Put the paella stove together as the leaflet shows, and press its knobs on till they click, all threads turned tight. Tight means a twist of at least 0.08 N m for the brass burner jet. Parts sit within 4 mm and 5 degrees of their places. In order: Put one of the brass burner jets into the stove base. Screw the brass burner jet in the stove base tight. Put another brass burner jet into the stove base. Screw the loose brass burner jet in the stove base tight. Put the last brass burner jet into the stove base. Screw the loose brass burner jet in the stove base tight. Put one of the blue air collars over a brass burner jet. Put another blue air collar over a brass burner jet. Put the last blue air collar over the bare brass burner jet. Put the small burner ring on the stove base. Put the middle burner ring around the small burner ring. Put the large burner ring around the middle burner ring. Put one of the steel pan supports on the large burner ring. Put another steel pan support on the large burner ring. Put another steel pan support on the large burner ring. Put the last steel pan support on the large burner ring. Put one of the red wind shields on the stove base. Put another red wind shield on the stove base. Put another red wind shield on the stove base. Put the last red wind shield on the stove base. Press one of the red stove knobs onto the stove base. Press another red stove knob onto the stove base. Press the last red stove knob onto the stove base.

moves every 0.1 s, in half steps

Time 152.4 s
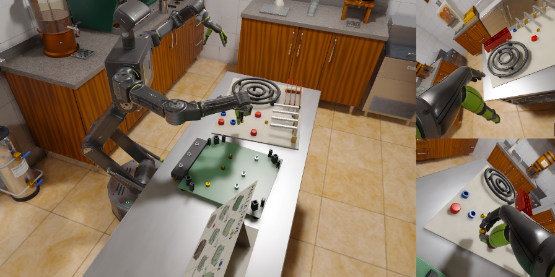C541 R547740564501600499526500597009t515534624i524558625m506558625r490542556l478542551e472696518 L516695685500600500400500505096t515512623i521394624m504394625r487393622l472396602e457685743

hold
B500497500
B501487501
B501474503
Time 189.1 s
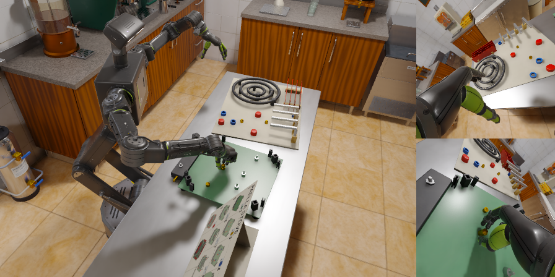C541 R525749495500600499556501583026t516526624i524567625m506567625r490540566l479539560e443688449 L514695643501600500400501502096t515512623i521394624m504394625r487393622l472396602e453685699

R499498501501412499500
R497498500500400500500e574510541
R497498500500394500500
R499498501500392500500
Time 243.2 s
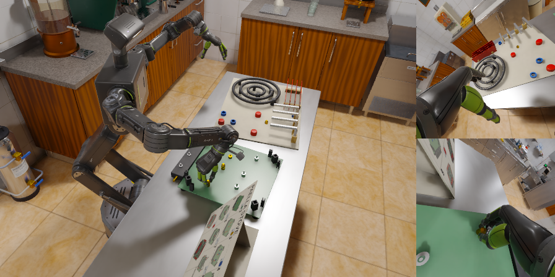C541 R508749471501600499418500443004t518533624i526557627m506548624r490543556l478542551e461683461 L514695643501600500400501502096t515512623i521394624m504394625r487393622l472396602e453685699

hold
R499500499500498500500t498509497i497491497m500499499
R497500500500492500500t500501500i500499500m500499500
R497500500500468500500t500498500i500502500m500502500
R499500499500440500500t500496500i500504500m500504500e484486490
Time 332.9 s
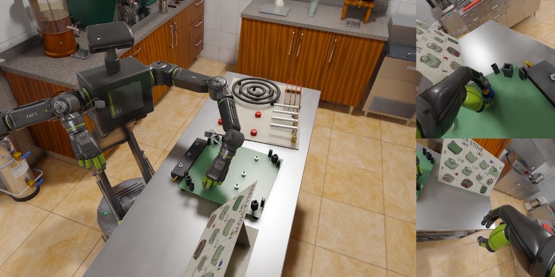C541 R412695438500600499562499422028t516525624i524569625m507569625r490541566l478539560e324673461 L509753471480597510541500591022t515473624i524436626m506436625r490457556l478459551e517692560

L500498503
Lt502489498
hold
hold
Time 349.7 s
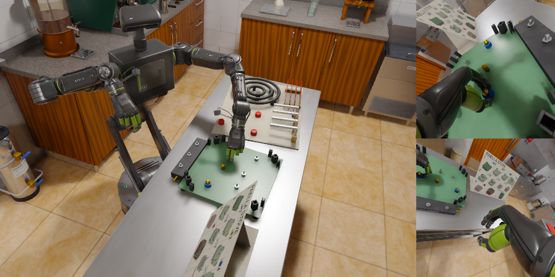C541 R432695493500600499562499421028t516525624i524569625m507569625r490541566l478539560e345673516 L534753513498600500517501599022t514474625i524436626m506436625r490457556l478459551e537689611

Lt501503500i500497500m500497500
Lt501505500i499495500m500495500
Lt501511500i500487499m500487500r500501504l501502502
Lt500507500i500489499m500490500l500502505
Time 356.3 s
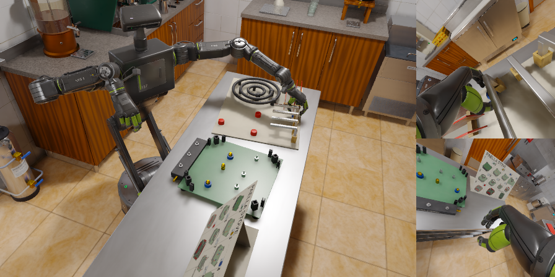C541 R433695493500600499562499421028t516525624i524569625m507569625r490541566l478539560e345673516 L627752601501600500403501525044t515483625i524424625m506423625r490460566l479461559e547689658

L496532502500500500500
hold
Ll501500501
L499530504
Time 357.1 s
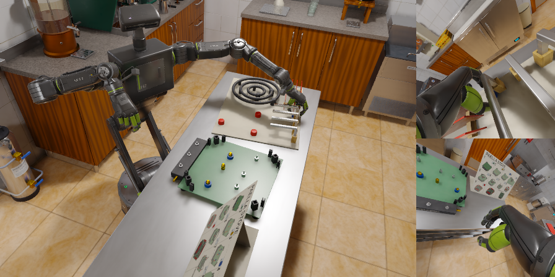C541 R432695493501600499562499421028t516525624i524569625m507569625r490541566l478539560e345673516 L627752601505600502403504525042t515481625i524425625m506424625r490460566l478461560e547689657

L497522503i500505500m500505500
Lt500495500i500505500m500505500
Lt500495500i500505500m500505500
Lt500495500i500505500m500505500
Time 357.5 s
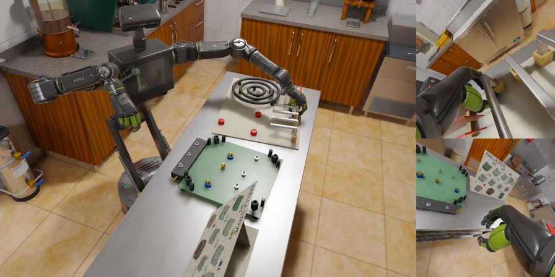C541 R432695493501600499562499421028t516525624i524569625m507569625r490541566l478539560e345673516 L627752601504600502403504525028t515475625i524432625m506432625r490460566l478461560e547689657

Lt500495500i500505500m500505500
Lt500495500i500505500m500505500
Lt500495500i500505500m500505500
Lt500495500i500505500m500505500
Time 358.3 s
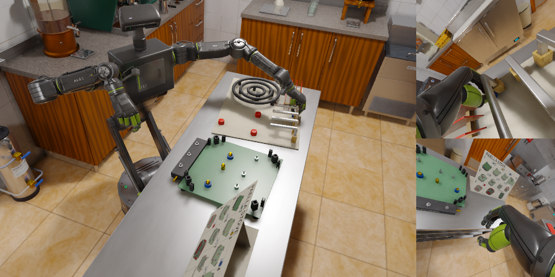C541 R432695493501600499562499421028t516525624i524569625m507569625r490541566l478539560e345673516 L627752601504600501403504525003t515462625i524444626m506444625r490460566l478461560e547689657

Lt500495500i500506500m500505500
Lt500495498i499502499m500502499
L503502500500500500500t500491497i499504498m500504498r500500498l501499498
Lt501487495i498505497m500505497r500500497l501500497
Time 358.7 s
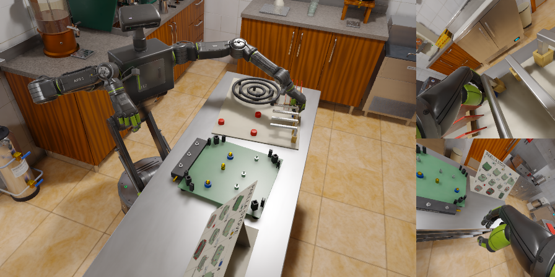C541 R432695493501600499562499421028t516525624i524569625m507569625r490541566l478539560e345673516 L627752601505600503403504525000t515457624i524448625m506448625r490460566l479461559e547689657

Lt501489496i499506498r500500497l501500497
Lr500500497l501500497
Lr500500497
L496496504r500500497l500500498
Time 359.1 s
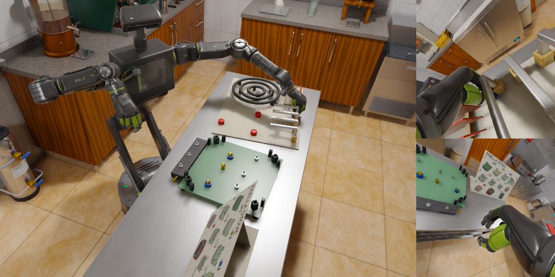C541 R433695493500600499562499421028t516525624i524569625m507569625r490541566l478539560e345673516 L628753601504600502403503525000t515456624i524449625m507448625r490460562l479461556e547689657

Lr500500497l500500498
Li499504498l500500498
Lt501492497m499503499r500500498
Lt500501499i500496500m499495500r500500501l500500501
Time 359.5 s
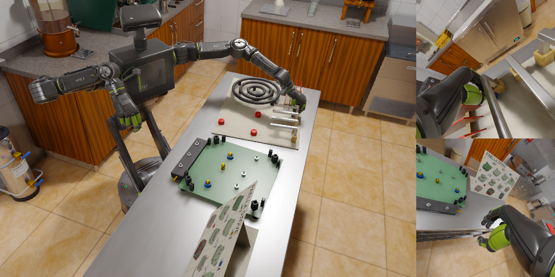C541 R433695493500600499562499421028t516525624i524569625m507569625r490541566l478539560e345673516 L628753601504600502403503525000t515455624i524448625m506448625r490460559l479461553e547689658

Lt500518501i501484502m500483502r500499504l500500503
Lt500527501i500478501m500478501r500500504
Lt500524501i500481500m500481501l500500502
Lt500514500i499489499r500500502l500500503
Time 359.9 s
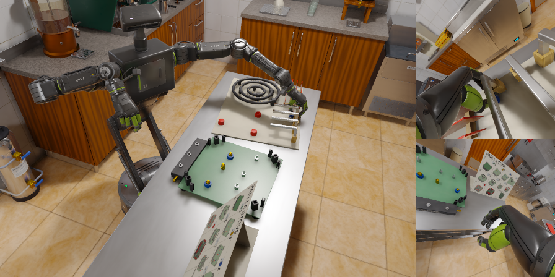C541 R433695493500600499562499421028t516525624i524569625m507569625r490541566l478539560e345673516 L628753601504600502403503525035t515478625i525428626m506427626r491460563l479461556e547689658

Lm500496499r500500502l500500503
Lt500501500r500500502l500500504
Lr500500502l501500504
hold
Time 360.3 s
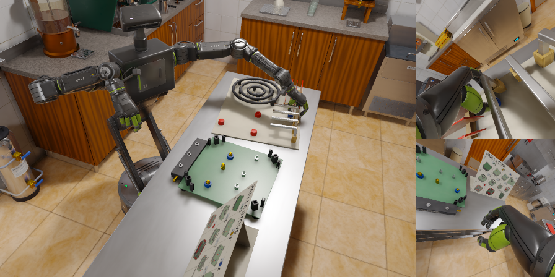C541 R433695493500600499562499421028t516525624i524569625m507569625r490541566l478539560e345673516 L628753601504600502403503525044t515483624i524424626m506423625r491460565l479461561e547689658

hold
hold
hold
L496494504497500506500
L493486504l500500499
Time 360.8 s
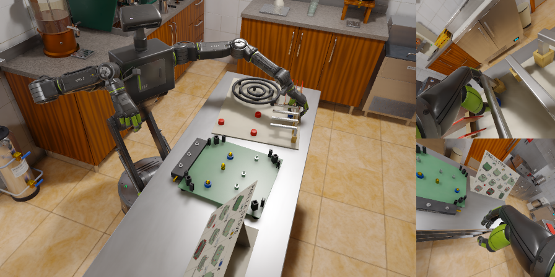C541 R433695493500600499562499421028t516525624i524569625m507569625r490541566l478539560e345673516 L628752601502600501403502525044t515482625i524424626m506423625r491460566l479461562e547689658

L492470506497500506500
L492456503497500506500l500500498
L494472503496500504500
L496496502
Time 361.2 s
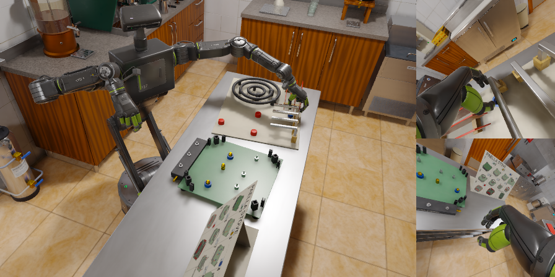C541 R433695493500600499562499421028t516525624i524569625m507569625r490541566l478539560e345673516 L626747602499600499403499525044t515482625i524424626m506423625r491460566l479461560e547687660

L496506502
hold
hold
hold
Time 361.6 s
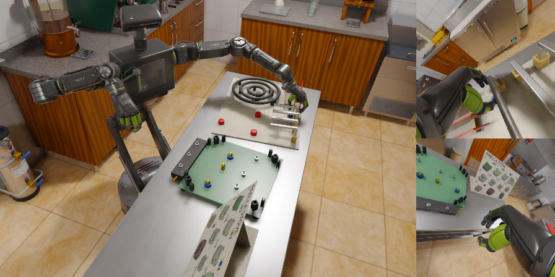C541 R433695493500600499562499421028t516525624i524569625m507569625r490541566l478539560e345673516 L626748602498600498403499525044t515482625i524424626m506423625r491460566l479461560e547688660

L486482503501500499500
L475472503503500497500
L475482503503500497500
L480500503
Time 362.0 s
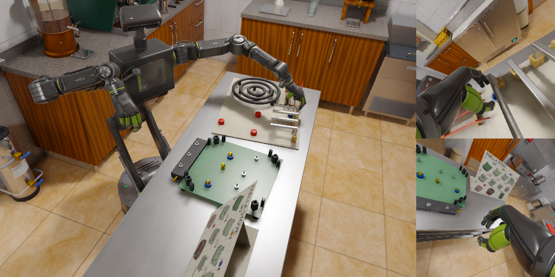C541 R433695493500600499562499421028t516525624i524569625m507569625r490541566l478539560e345673516 L622745602500600500403500525044t515482625i524424626m506423625r491460566l479461560e546686664

hold
hold
L497498500
L497498500
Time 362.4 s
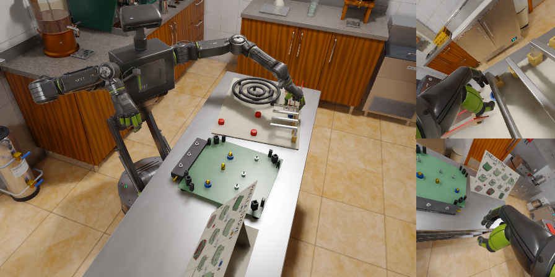C541 R433695493500600499562499421028t516525624i524569625m507569625r490541566l478539560e345673516 L622746602500600500403500525044t515482625i524424626m506423625r491460566l479461560e546686664

hold
hold
L497510500
L497526500501500499500
L499538501
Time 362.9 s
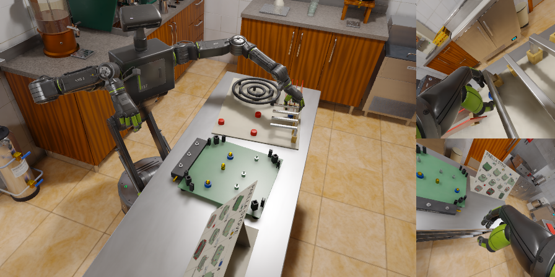C541 R433695493500600499562499421028t516525624i524569625m507569625r490541566l478539560e345673516 L622749602500600501403500525044t515482625i524424626m506423625r491460566l479461560e546687664

L497540500e503510491
L497532500e501506493
L497524503e503504491
L499512504
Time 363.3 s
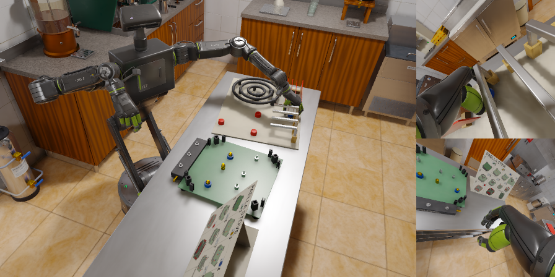C541 R433695493500600499562499421028t516525624i524569625m507569625r490541566l478539560e345673516 L622756602500600501403500525044t515482625i524424626m506423625r491460566l479461560e547689662

hold
Ll499500500
hold
Lt500495500i500506500m500504500
hold
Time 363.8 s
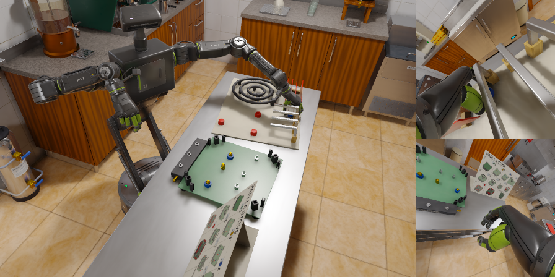C541 R433695493500600499562499421028t516525624i524569625m507569625r490541566l478539560e345673516 L622756602500600501403500525039t515480625i524427626m506425625r491460566l478461560e547689663

Lt500495500i500506500m500504500
Lt500495500i500506500m500504500
Lt500496500i500506500m500504500
Lt500496500i500506500m500504500
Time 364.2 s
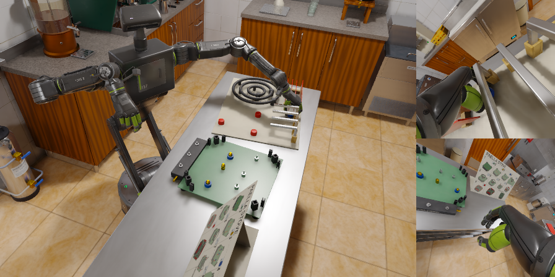C541 R433695493500600499562499421028t516525624i524569625m507569625r490541566l478539560e345673516 L622756602500600501403500525028t515475625i524434626m506430625r491460566l478461560e547689663

Lt500495500i500506500m500504500
Lt500495500i500502500m500504501
Lt500500499m500504500
Lm500505500
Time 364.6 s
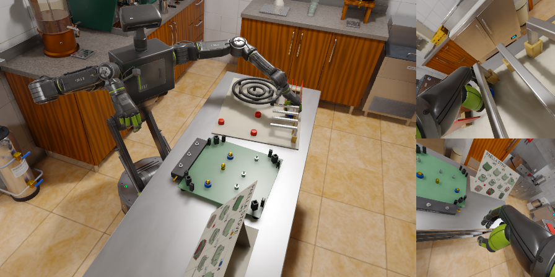C541 R433695493500600499562499421028t516525624i524569625m507569625r490541566l478539560e345673516 L622756602500600501403500525024t515474625i524436626m506435626r491460566l478461560e547689663

Lt500495499i499505499m500501499
Lt500489498i499506498m500502499r499499499l500500499
Lt501484497i499507498m500503498r500500497l501500497
Li499507498m500505498r500500497
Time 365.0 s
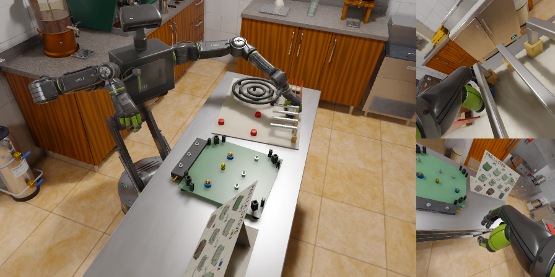C541 R433695493500600499562499421028t516525624i524569625m507569625r490541566l478539560e345673516 L622756602500600501403500525022t515472624i524437626m506435625r490460564l479461558e547689663

Lr500500497l501499497
Li498508498r500500497
Lr500500497l500500498
Lr500500497l500500498
hold
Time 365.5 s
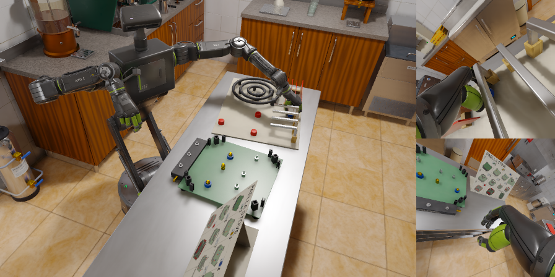C541 R433695493500600499562499421028t516525624i524569625m507569625r490541566l478539560e345673516 L622756602500600501403500526021t515472625i524437626m506435625r491460560l479460555e547689663

L496496502r500500497l500500498
L496484502
L497470503r500499498l500499498
L499452501
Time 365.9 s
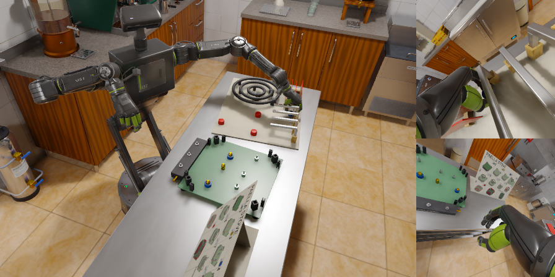C541 R433695493500600499562499421028t516525624i524569625m507569625r490541566l478539560e345673516 L622753603500600501403500525021t515472625i524437626m506435625r491459558l479459553e547688663

L497438500t502491498i499506498m500504499r499499499l500499498
L494414497r499499499
L491394492
L478388479500506500500t501490497i499507498r500498499e496458493
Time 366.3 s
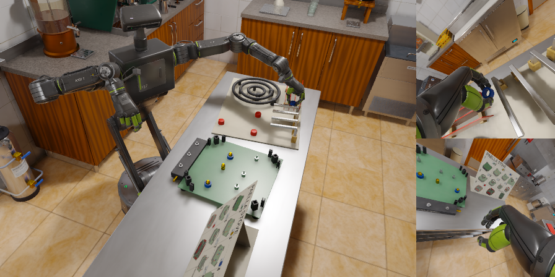C541 R433695493500600499562499421028t516525624i524569625m507569625r490541566l478539560e345673516 L621734601500600500403500525022t515472625i524437626m506435625r490458556l478458551e546684665

L461396460500512500500t501489497
L439422436500516500500t501490498
L425454420500518500500i499506498
L419476411500520500500
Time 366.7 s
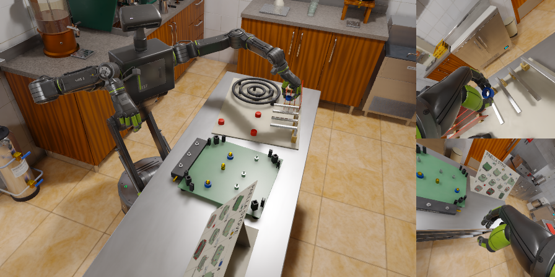C541 R433695493500600499562499421028t516525624i524569625m507569625r490541566l478539560e345673516 L608720587501600500407501537022t515473625i524437626m506435625r490457556l479458551e545677662

L416486408500520500500e499480463
L415492410501522501500e499480458
L415494410500524500500e499482452
L415498410500524500500e498488451
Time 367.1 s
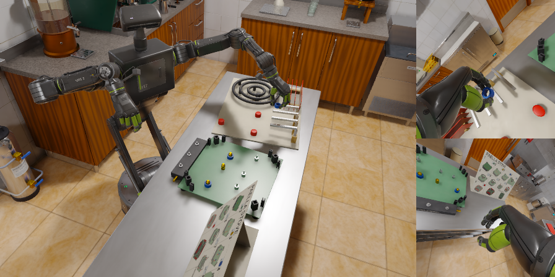C541 R433695493500600499562499421028t516525624i524569625m507569625r490541566l478539560e345673516 L590719566501600501415501552022t515473625i524437625m506435625r490457556l479458551e545673654

L416498411500524500500e496488444
L416498411499524501500e493488441
L417498410499524501500e490490435
L416498411500526500500e489494431
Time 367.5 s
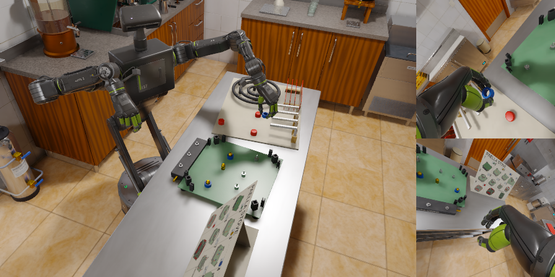C541 R433695493500600499562499421028t516525624i524569625m507569625r490541566l478539560e345673516 L572719547501600501426500567022t515473625i524437625m506435625r490457556l479458551e543670641

L416496411500526500500e484494430
L417496410499524499500e480494425
L417498410500524500500e474498423
L416498411499524501500e470502421
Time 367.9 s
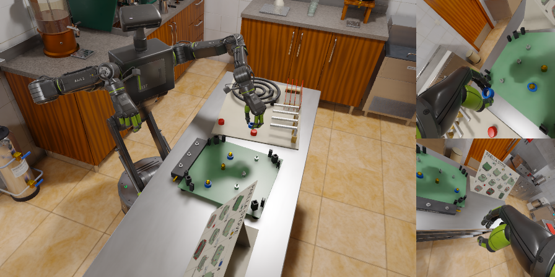C541 R433695493500600499562499421028t516525624i524569625m507569625r490541566l478539560e345673516 L554718526501600501439500580022t515473625i524437625m506435625r490457556l479458551e539669625

L418502413499524501500e466506420
L419506411499522499500e460510417
L419512411499520499500e454518415
L422530417499520499500e453528419
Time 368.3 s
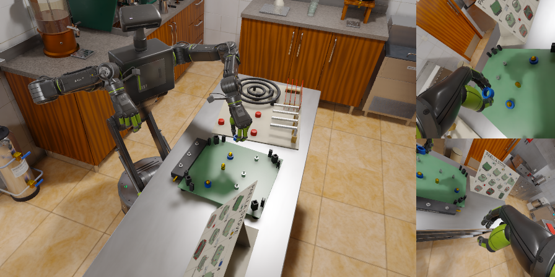C541 R432695493500600499562499421028t516525624i524569625m507569625r490541566l478539560e345673516 L536721507501600501453500588022t515473625i524437625m506435625r490457556l479458551e530671607

L431548425497518500500e455536426
L449572446499516501500t501488497i499507498m500504498
L468588467500514500500t502487497m500505498
L484578485499508499500
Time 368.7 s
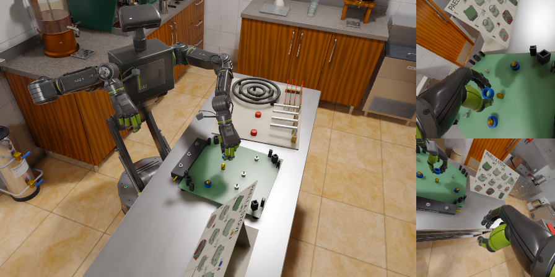C541 R432695492500600499562499421028t516525624i524569625m507569625r490541566l478539560e345673516 L526738495501600501464499593021t515472625i525437625m506435625r490457556l479458551e523681595

L494554494497504500500t501488497
L499526501t501490498i499506499m500504499
hold
hold
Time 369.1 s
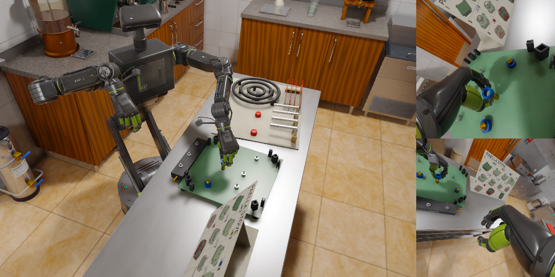C541 R432695493500600499562499421028t516525624i524569625m507569625r490541566l478539560e345673516 L526743495501600500464500593022t515472625i525437626m506435625r490457556l479458551e523685594

hold
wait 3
L502498504
L503498506
hold
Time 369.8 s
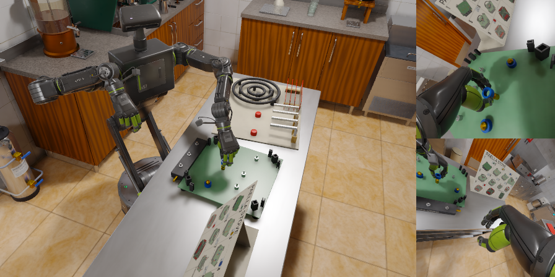C541 R432695493500600499562499421028t516525624i524569625m507569625r490541566l478539560e345673516 L526743495501600500464500593022t515473625i525437626m506435625r490457556l479458551e523685594

hold
hold
L499498504
L496500507500502500500
L496502510
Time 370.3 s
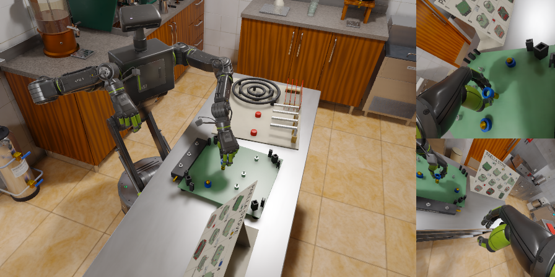C541 R432695492500600499562499421028t516525624i524569625m507569625r490541566l478539560e345673516 L526743496501600500465500594022t515473625i525437626m506435625r490457556l479458551e523685594

L499502507
L499504504501500501500
L499508504
L497510503500500500500
